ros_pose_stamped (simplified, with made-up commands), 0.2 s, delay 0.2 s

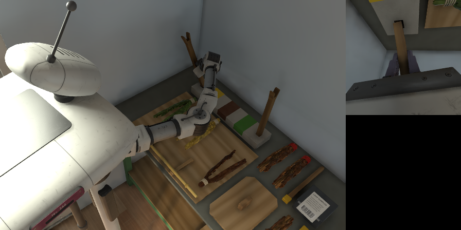R 949 135 134, 28 47 -84, -96 15 -24, 21. Base. Camera -89 -587 1289, 49 42 -77, 67 -74 2
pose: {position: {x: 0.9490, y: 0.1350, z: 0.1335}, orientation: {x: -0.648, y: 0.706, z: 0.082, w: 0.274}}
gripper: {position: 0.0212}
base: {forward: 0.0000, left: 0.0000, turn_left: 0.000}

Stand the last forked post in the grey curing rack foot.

pose: {position: {x: 0.9460, y: 0.1420, z: 0.1280}, orientation: {x: -0.648, y: 0.706, z: 0.082, w: 0.275}}
gripper: {position: 0.0002}
base: {forward: -0.0002, left: -0.0001, turn_left: 0.000}
